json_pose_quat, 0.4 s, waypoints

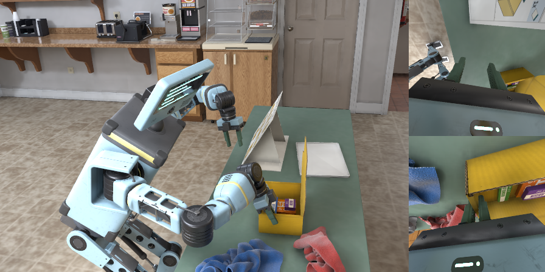R 601 -124 61, 44 -1 -90, 2 100 0, 9. L 412 305 160, 20 -10 -98, 91 -34 22, 50. Base. Camera 608 -1392 952, -18 90 -40, 98 17 -5
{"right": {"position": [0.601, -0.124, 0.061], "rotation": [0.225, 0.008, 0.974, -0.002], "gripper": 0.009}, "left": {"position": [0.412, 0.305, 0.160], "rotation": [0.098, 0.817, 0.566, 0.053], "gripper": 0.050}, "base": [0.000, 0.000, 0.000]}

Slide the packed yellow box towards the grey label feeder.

{"right": {"position": [0.586, -0.157, 0.056], "rotation": [0.222, 0.007, 0.975, -0.004], "gripper": 0.030}, "left": {"position": [0.412, 0.305, 0.159], "rotation": [0.096, 0.818, 0.565, 0.054]}, "base": [0.000, 0.000, -0.001]}
